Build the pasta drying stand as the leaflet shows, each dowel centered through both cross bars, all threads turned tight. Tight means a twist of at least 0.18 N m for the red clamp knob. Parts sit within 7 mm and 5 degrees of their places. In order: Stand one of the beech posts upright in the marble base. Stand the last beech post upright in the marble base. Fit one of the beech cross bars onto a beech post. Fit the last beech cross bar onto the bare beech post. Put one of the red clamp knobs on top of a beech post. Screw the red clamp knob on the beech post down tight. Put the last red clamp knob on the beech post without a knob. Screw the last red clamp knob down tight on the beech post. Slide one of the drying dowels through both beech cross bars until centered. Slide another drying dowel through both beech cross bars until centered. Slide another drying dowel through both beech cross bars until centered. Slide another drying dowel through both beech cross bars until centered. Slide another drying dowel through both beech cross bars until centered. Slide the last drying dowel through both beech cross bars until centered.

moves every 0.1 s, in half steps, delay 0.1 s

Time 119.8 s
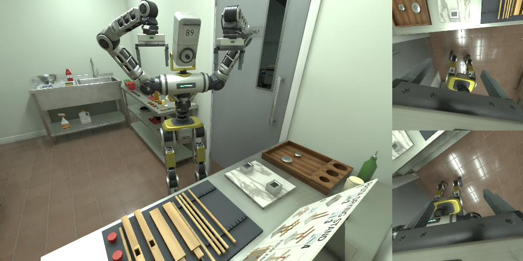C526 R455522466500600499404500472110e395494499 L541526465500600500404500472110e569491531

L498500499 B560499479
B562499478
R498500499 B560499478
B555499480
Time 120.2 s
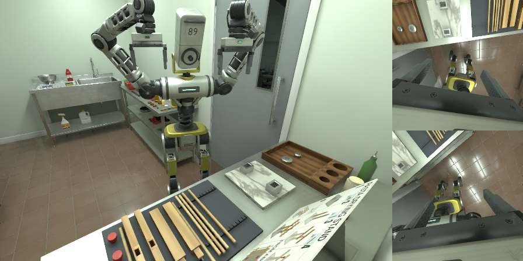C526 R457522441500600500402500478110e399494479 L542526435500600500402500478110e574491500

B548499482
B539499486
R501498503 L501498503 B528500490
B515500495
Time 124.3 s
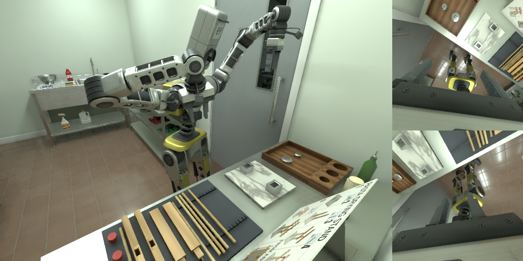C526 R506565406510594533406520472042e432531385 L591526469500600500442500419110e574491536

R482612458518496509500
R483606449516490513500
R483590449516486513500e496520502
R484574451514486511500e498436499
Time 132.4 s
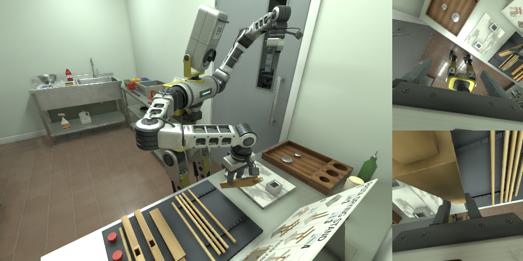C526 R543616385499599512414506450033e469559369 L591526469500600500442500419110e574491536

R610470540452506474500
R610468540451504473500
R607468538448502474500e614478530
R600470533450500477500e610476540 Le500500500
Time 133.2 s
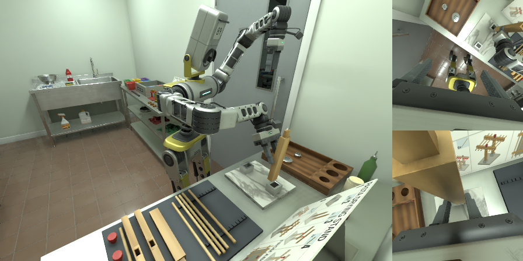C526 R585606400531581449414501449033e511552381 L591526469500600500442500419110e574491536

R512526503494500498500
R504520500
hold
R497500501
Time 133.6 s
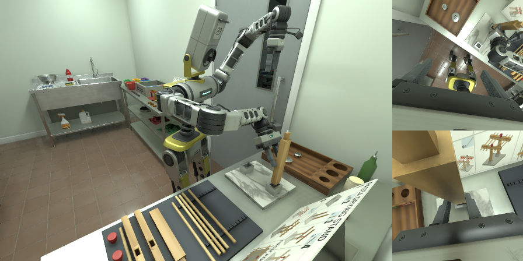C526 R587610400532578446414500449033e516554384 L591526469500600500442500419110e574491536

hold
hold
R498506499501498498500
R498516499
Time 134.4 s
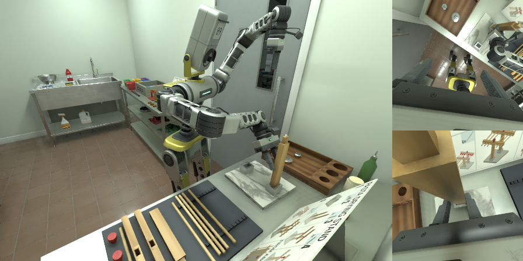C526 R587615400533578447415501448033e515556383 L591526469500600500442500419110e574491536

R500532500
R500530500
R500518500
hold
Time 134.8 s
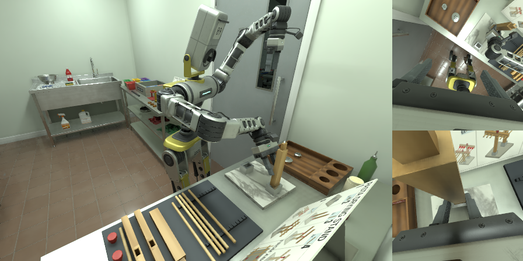C526 R587621400533578447415501448033e516560384 L591526469500600500442500419110e574491536

R499504502
hold
R499504502500500500517
hold
hold
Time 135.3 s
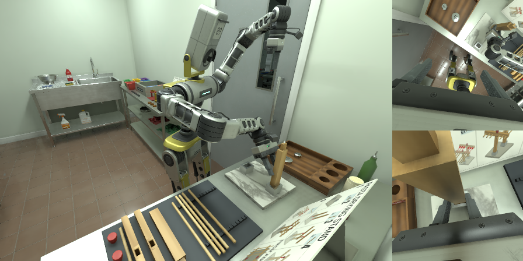C526 R587621400533577446415501448045e516560384 L591526469500600500442500419110e574491536

hold
R499496502
R489486517
R478474534
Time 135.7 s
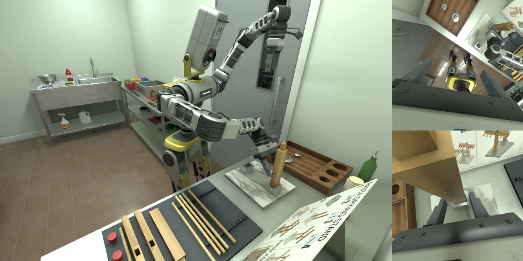C526 R587622401533578447415501448050e516561384 L591526469500600500442500419110e574491536

R470470535503500502500
R461474527507502504500
R446490506517504511500
R433504483525504516495
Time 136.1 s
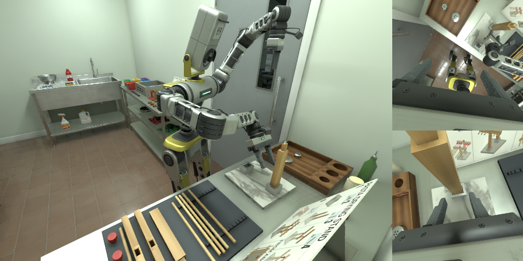C526 R580616407532579448414501448050e515558383 L591526469500600500442500419110e574491536

R411516464536506521500
R393524455543506525500
R387526451543504525500
R387524451541504524500
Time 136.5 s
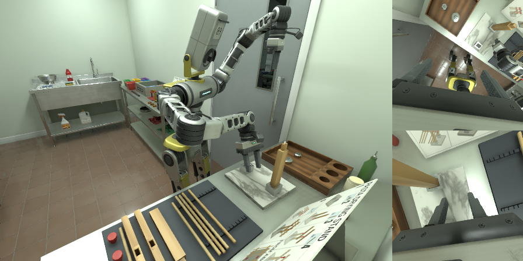C526 R561619401517594470412501452045e495558373 L591526469500600500442500419110e574491536

R389520450540502523500
R388520449536500521500
R389518447536498518500
R390516446533498519500
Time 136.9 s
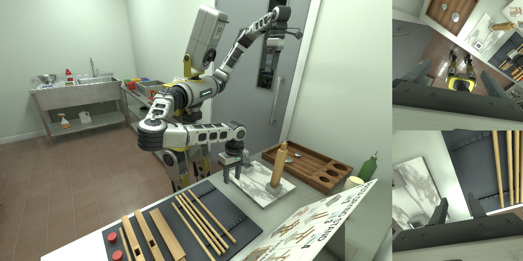C526 R536623390501600500412500453045e467559370 L591526469500600500442500419110e574491536

R390514446530496520500
R390514446529494518500
R391514444528494516500
R390514441527494517500
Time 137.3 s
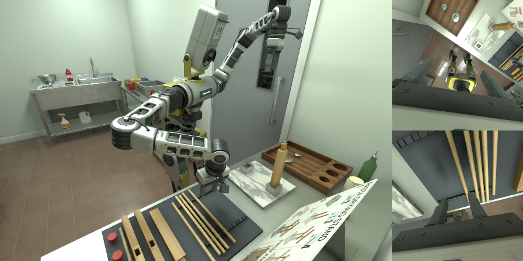C526 R512627378487596523413500451045e449559373 L591526469500600500442500419110e574491536

R390514441525492516500
R394514443524492515500
R403514444521492516500
R415512450519492515500
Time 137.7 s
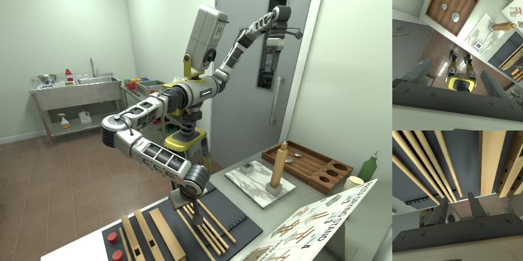C526 R488630365475588541415501447045e441559376 L591526469500600500442500419110e574491536

R437510464514494511500
R459506476507496507500
R480504487
hold
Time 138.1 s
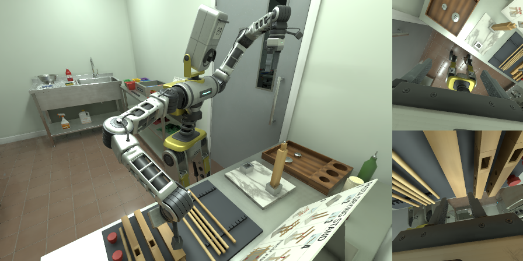C526 R473632357466580550417500444045e443561375 L591526469500600500442500419110e574491536

hold
hold
hold
R502524501e510498495
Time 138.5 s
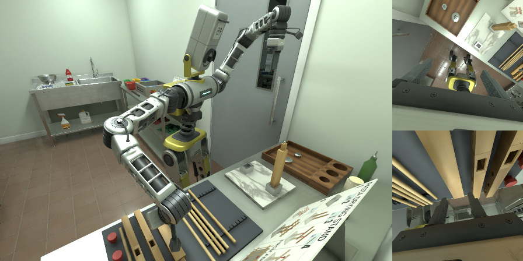C526 R472632356466580549418500443045e443561375 L591526469500600500442500419110e574491536

R501546503
R501548503
R501542503
R502532501
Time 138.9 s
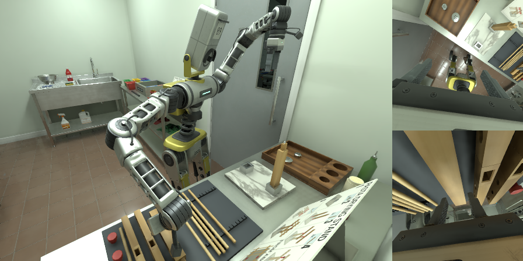C526 R472640357466580549418500443045e446562374 L591526469500600500442500419110e574491536

R500524500
R500514500
hold
R500506500500500500460
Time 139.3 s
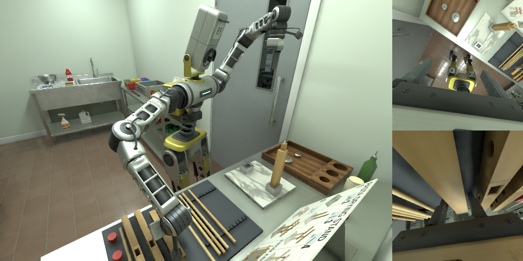C526 R472644357466580549418500443045e448564374 L591526469500600500442500419110e574491536

R500506500500500500460
R497506501500500500467
hold
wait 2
R499482502
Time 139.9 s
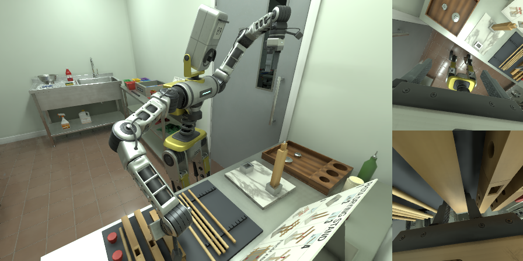C526 R473644357466580550418500443033e448564374 L591526469500600500442500419110e574491536

R502458504
R513446509495500497500
R527446520492500495500
R550456537487500491500
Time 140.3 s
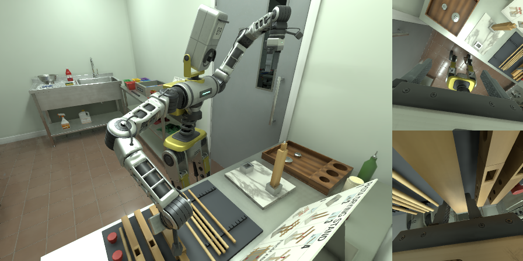C526 R473639357466580549418500443033e444561375 L591526469500600500442500419110e574491536

R569468552480500487500
R583474563475500484500
R591474569473502483500
R594476568475502484500
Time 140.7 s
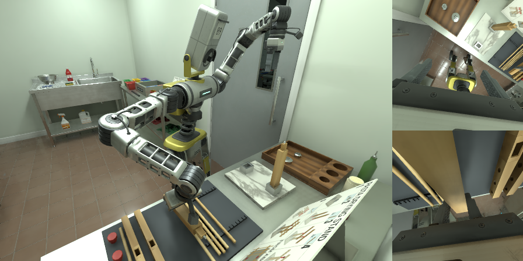C526 R488630368474590535418499443033e439558377 L591526469500600500442500419110e574491536

R596478569475500484500
R595478571474500481500
R595478571474500481500e555496478
R592478571473500483500e575496477
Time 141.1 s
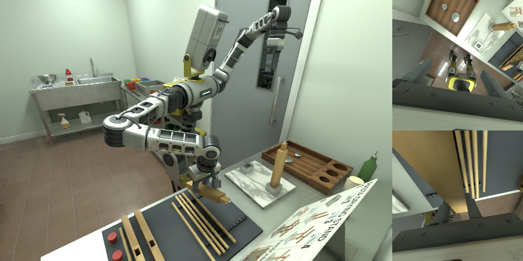C526 R509624384487598516417498444033e445559374 L591526469500600500442500419110e574491536

R591478573471502482500e592498479
R590480575469502478500
R590478575467502477500
R590476575464502474500
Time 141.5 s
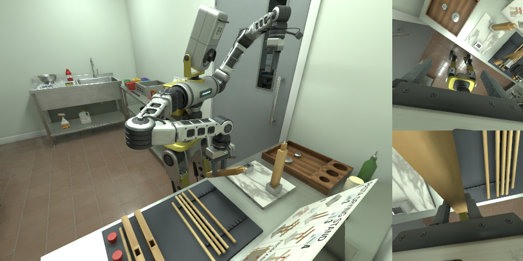C526 R527620398499600497417497444033e465558370 L591526469500600500442500419110e574491536

R590474575461502472500
R591474573456502469500
R591472573451502466500e676488578
R584472569451502466500e664460601
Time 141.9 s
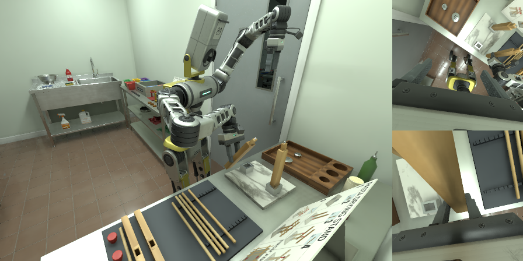C526 R549614416521591464416498446033e500558375 L591526469500600500442500419110e574491536

R572476561456502469500e636442614
R553490546466502476500e596456602
R536504533476500482500e563474583
R520518520486498489500e539482558
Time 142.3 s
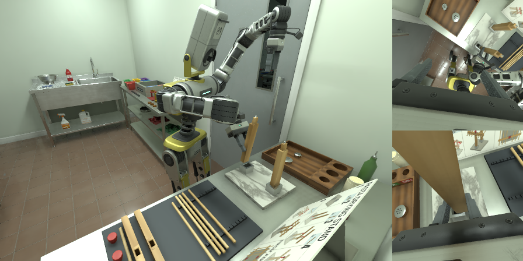C526 R565610429538567436414499448033e530549398 L591526469500600500442500419110e574491536

R508526510493498496500e523488538
R502520504498500499500e511494519
hold
hold
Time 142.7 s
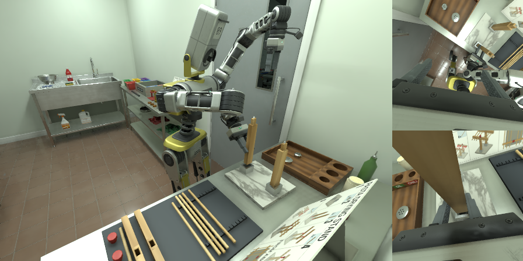C526 R568614432542560432415500448033e536546407 L591526469500600500442500419110e574491536

hold
R498506499
R498514499e503494509
R498516499e506490513
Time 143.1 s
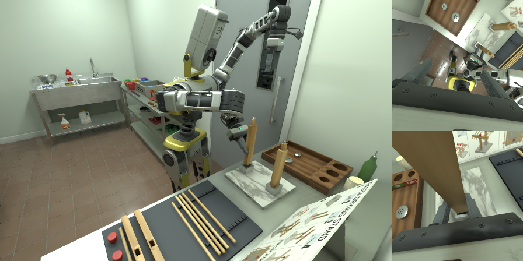C526 R568615432542560432415500448033e536547407 L591526469500600500442500419110e574491536

R500514500e505492510
R500516500e505500508
R500518500
R500526500
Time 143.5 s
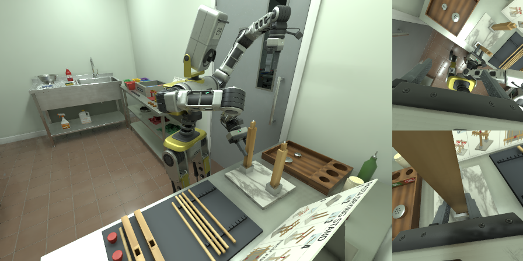C526 R568619432542560432415500448033e537545410 L591526469500600500442500419110e574492536

R500530500
R498530499
R500524500
R500514500
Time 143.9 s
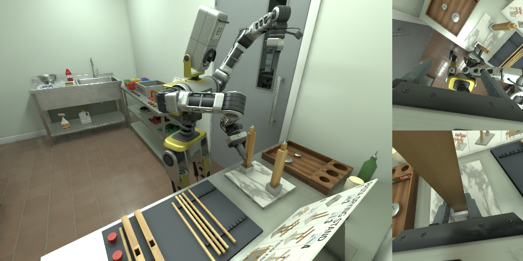C526 R568625432542560432415501448033e538549411 L591526469500600500442500419110e574492536

hold
hold
R500504500502500501517
hold
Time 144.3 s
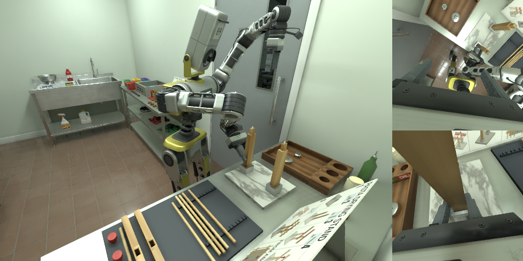C526 R568626432542560432415500448033e538551411 L591526469500600500442500419110e574492536

hold
hold
R493492510
R483478527
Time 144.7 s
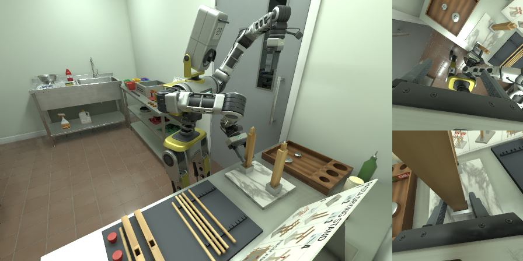C526 R567626432541561432415500448050e538551411 L591526469500600500442500419110e574492536

R474470536500502500500
R470470535504506498500e510476525
R465482520510514495500e506468520
R460502500519524493500e497474501
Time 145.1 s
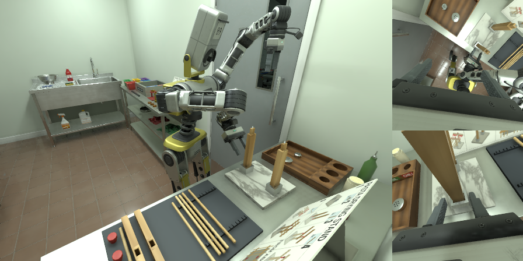C526 R562620439540562432413503451050e540548415 L591526469500600500442500419110e574491536

R452518479527536491500e485492469
R442526465535548487500e474492448
R437530457539554484482e460502429
R434528451536558485500e447510413
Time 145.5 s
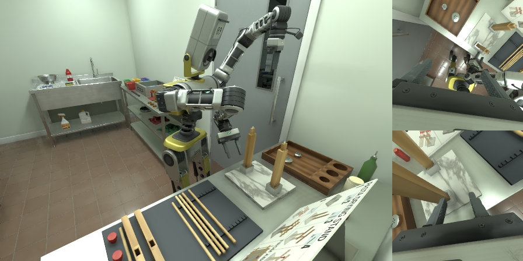C526 R550624434526574438403519481050e537544410 L591526469500600500442500419110e574491536

R434526441532562487500
R436522433529564488500
R435522424525564487500
R434518417522564488500
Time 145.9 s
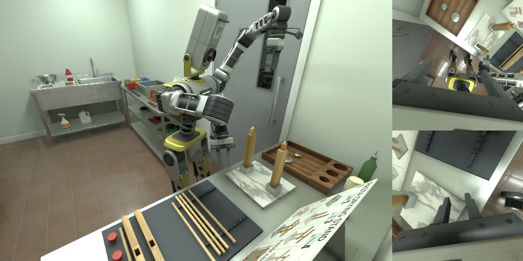C526 R536630420507586449410527533032e522547389 L591526469500600500442500419110e574491536

R433514409518566490500
R430510405515568491500
R430508402513568491500
R428506401511566490500
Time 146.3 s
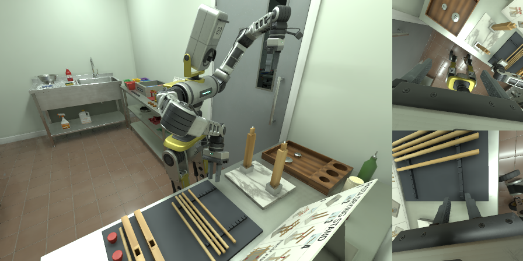C526 R523632403493592461435526572032e490548372 L591526469500600500442500419110e574491536

R424504403508564491500e328534501
R421502404507564490500e334546521
R416498405505564492500e356532535
R415496410504564491500
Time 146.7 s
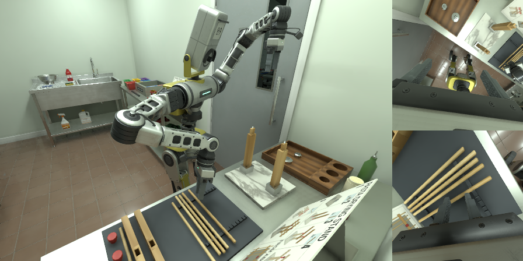C526 R504633379483596476486522596032e453554372 L591526469500600500442500419110e574492536

R415496414503564488500
R411496416503564485500
R414496419505566482500
R422496419506566480500
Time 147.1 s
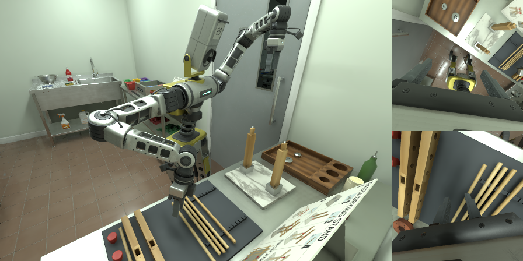C526 R485633360484598488536517592032e428558383 L591526469500600500442500419110e574492536

R433498419506562480500
R450500423506556483500
R466502435505546484500
R480500454505532489500
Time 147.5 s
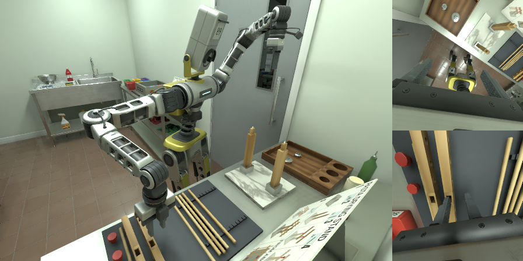C526 R472632344495600497572506569032e421560390 L591526469500600500442500419110e574492536

R489500474502518494500
R498500489
R499500497500502500500
hold
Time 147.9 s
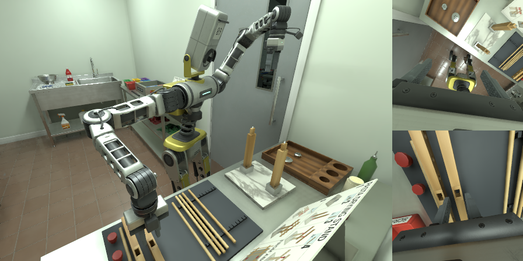C526 R469632337500600500582500557032e421559389 L591526469500600500442500419110e574492536

hold
R502522501
R500544500
R500546500
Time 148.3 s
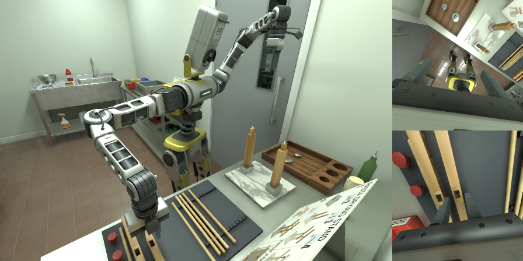C526 R469636337500600500582500557032e422559388 L591526469500600500442500419110e574492536

R500538500
R500530500
R499524502
R500514500
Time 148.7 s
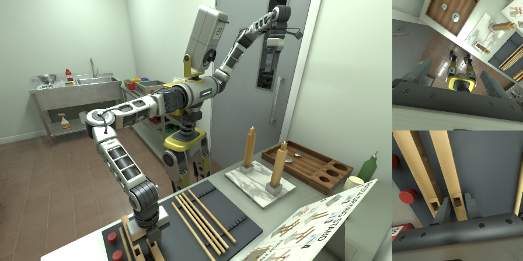C526 R469644337500600500582500557032e425559386 L591526469500600500442500419110e574492536

hold
hold
R500498500500500500468
hold
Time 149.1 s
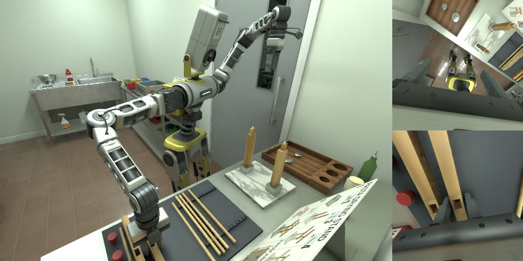C526 R469645337500600500582500557032e425559385 L591526469500600500442500419110e574492536

R500500500
hold
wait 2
R502474501
R505448503500498500500
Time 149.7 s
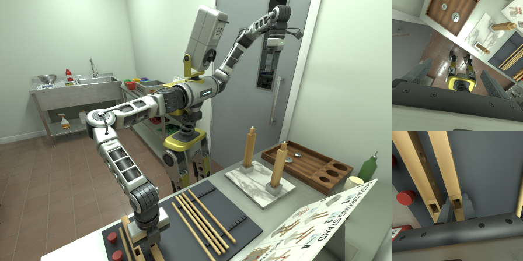C526 R469644337500600500582500557021e425559386 L591526469500600500442500419110e574492536

R516436513500490500500
R531434525500478500500
R557436541500464500500
R573438557500452500500
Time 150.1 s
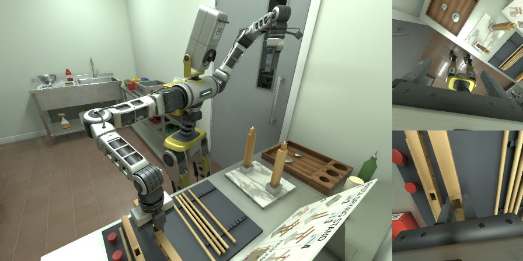C526 R473632340500600500577500563021e422559388 L591526469500600500442500419110e574492536

R585440564500446500500
R588440566500442500500
R588440566500442500500
R588442566500442500500
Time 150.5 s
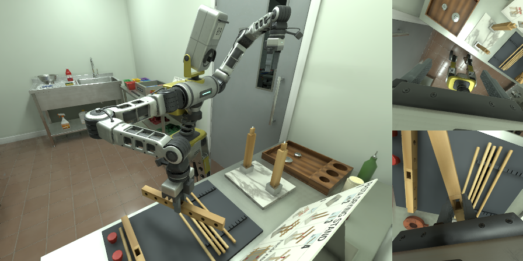C526 R493617356500600499541501591021e426557385 L591526469500600500442500419110e574492536

R589442565500442500500
R592442564500444500500e571470460 Le500498500
R593442562500446500500e582462462
R592442560500450500500e590458468
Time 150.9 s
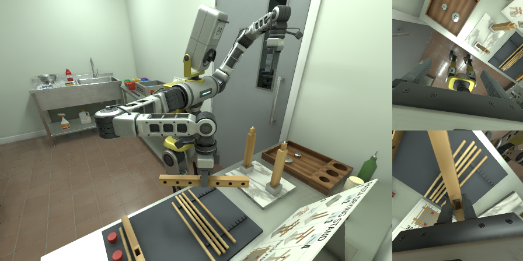C526 R513604370500600498498502600021e439553377 L591526469500600500442500419110e574491536

R596446557503454499500e597454475
R598446554503458499500e606454483
R601448553500466500500
R602448552500472500500
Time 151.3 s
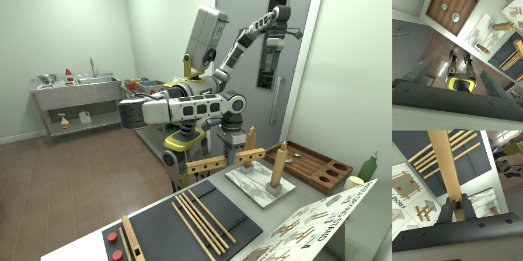C526 R534592383500600499465501594021e460543371 L591526469500600500442500419110e574491536

R604450548501478498500
R606452547501482498500
R607454545500488500500
R607456545500492500500e608468543
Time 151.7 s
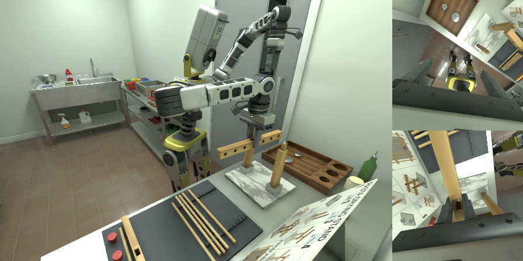C526 R555582392500600499451501587021e486535373 L591526469500600500442500419110e574491536

R601460543e598470551
R590466537
R570480528501500498500
R549498520
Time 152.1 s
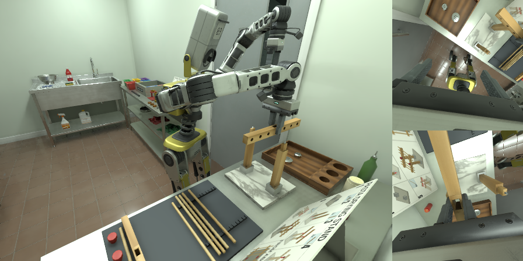C526 R579572402500600500448500585021e508529384 L591526469500600500442500419110e574491536

R528516508
R512526503
R504520500
hold
